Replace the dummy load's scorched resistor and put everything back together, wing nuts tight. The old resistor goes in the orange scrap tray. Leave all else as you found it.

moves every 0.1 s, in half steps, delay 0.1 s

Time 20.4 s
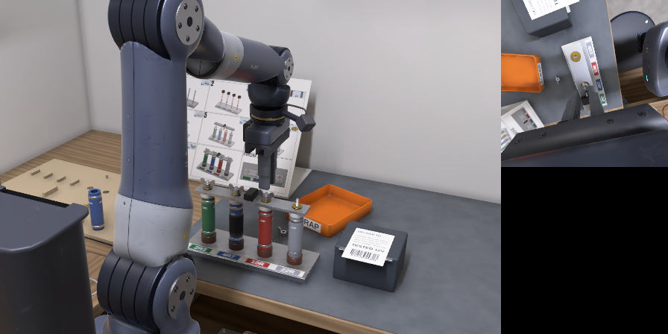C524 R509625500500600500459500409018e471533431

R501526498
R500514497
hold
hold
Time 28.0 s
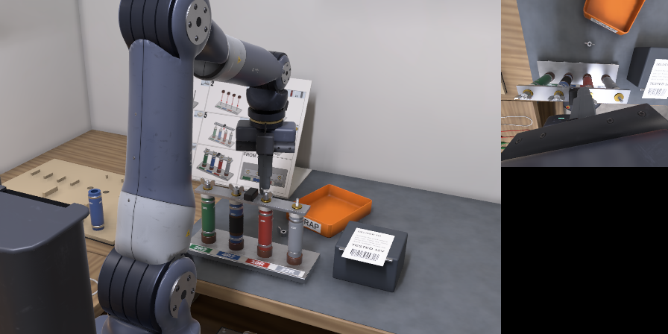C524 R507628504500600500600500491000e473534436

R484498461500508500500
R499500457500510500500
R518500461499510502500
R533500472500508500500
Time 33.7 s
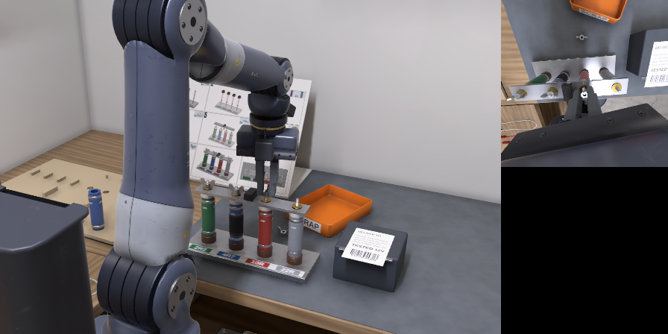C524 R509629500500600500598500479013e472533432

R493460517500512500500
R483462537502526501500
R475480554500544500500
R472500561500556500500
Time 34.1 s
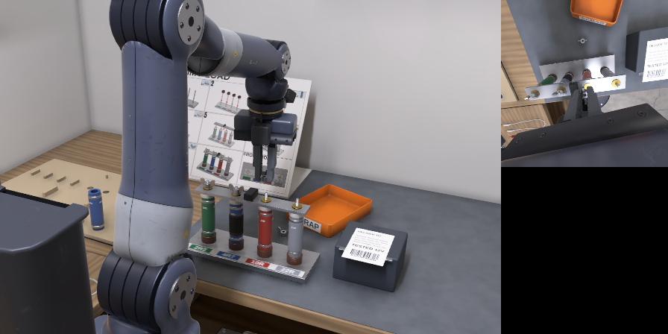C524 R507621503500600500595500470013e471533432

R470518567502566501500
R469530569502572501500
R469542566502576501500
R472552559502578501500
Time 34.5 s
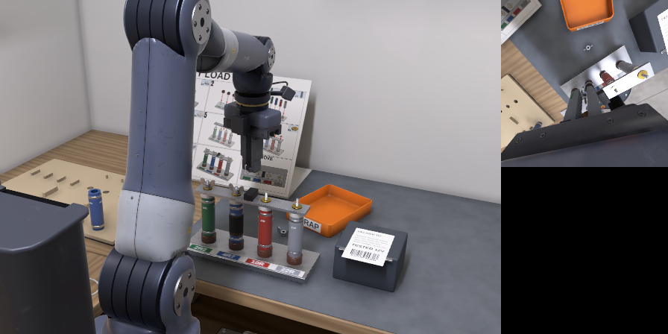C524 R501624518500600499571500429013e474536443

R476560552502576501500
R480568547500576500500
R483574537500578500500
R487576528503576500500
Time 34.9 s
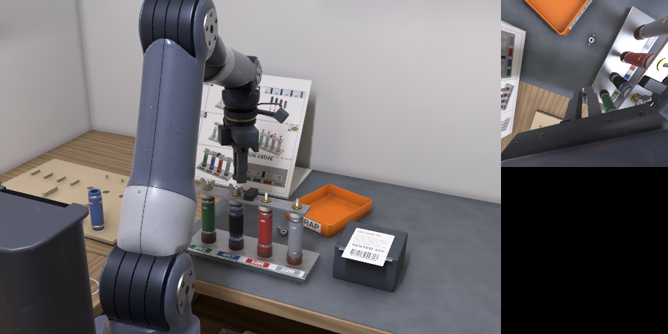C524 R495638530500600499521499402013e475541457

R490580520503572500500
R492582514500564500500
R497576508500544500500
R500562503500522500500
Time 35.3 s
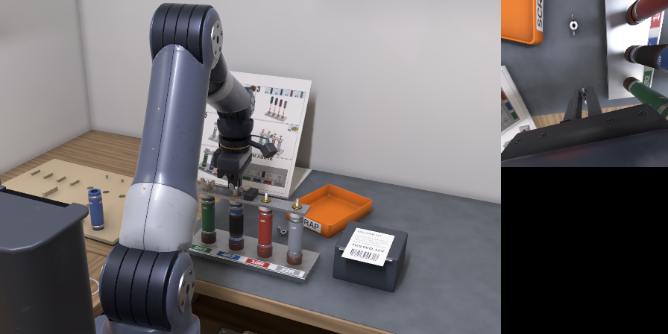C524 R493655535500600499468499405013e477547468

R500542500
R500526497
R500510497
hold
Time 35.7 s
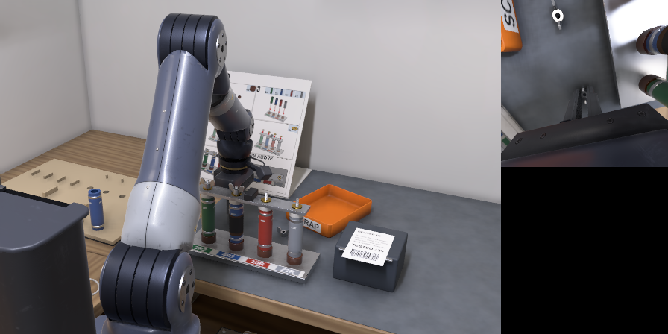C524 R493666536500600499459499409013e478551473

hold
R501500498500500500511
hold
hold
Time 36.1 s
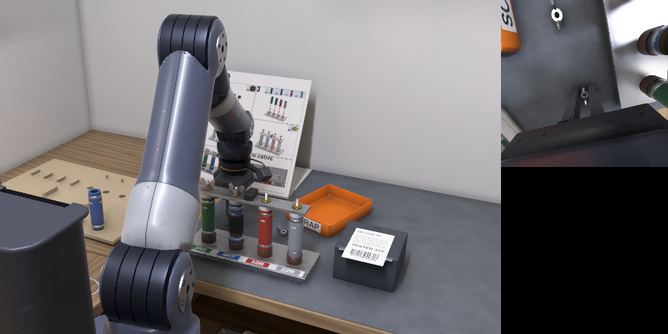C524 R493666536500600499459499409023e478551473

hold
R500488497502500501494
R500466497
R500440497
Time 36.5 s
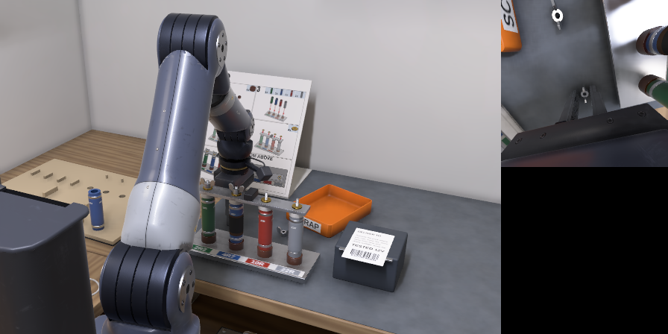C524 R493664535499600500459499409019e478551473

R501418496
R500404490
R502400484
R502402477
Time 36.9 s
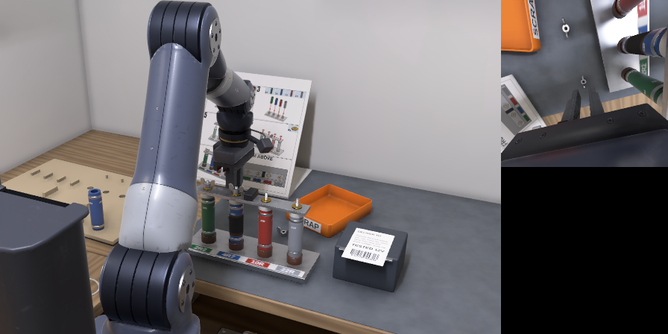C524 R493646534499600500459500409018e476545465

R504404468
R504414454
R505428436
R505450422498500499500
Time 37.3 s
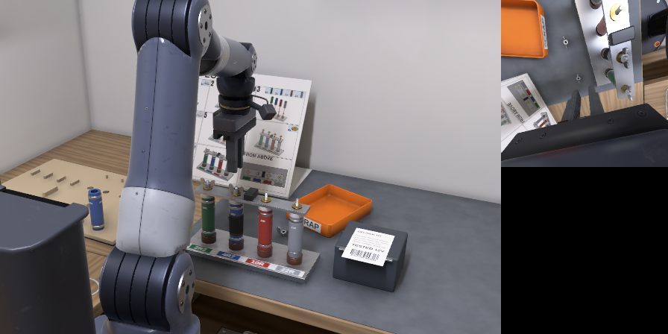C524 R493627527499600500459500409018e473538451

R506476410
R506498418
R505510436
R503512462
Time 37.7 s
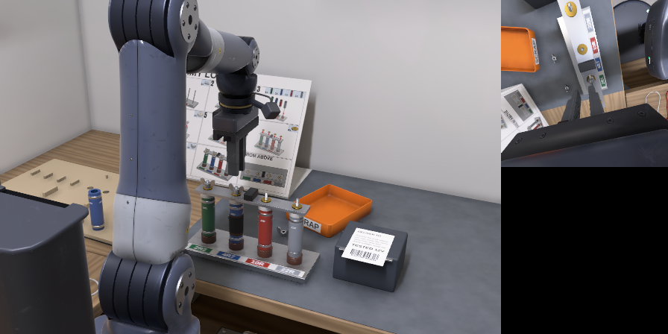C524 R494623509500600500459500409018e470533435

hold
hold
R501500498
hold
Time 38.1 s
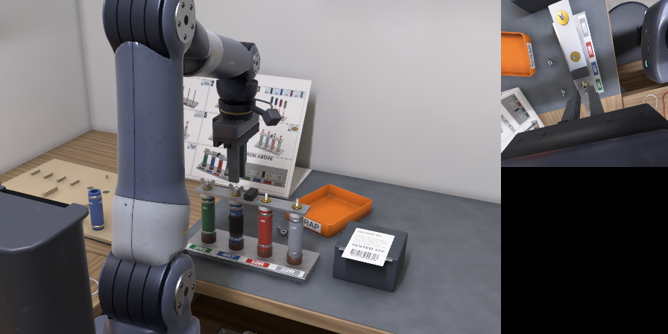C524 R495624506500600500459500409018e469533432

R501508498
R500522500
R500530500
R501530498
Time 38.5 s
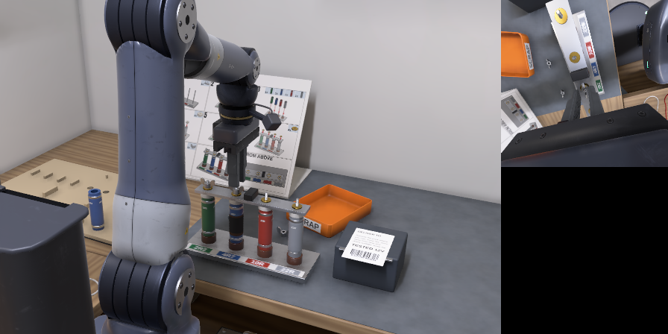C524 R495627506500600499459499409018e469533433

R501520498
R501508498
hold
hold
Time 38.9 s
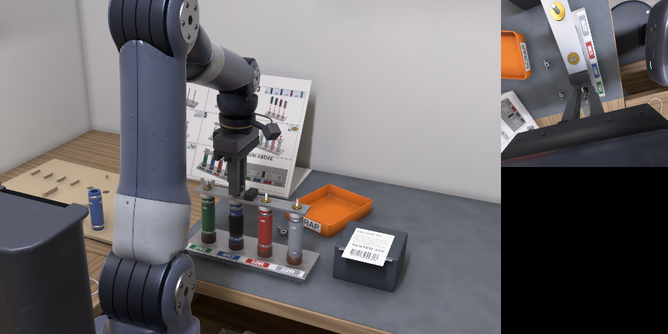C524 R495631506500600500459500409018e470533434

R500500500500500500482
hold
hold
hold
R500500500502476501500
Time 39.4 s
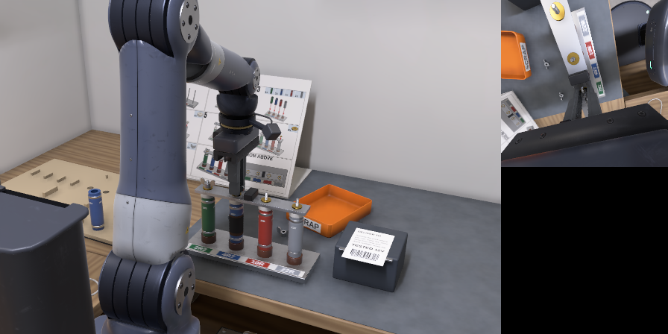C524 R495631506500600499459499409013e470533434

R500500500502432501500
R501500498500402500500
R501500498501394498500
R501500498500390500500
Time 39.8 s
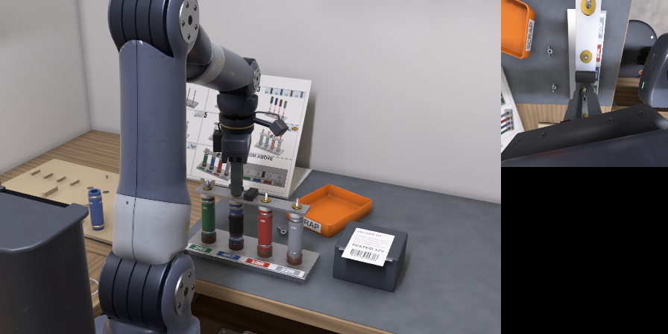C524 R495631506500600500500500400013e470533434

R501500498500390500500
R501500498500392500500
R501500498500390500500
R502500497500392500500
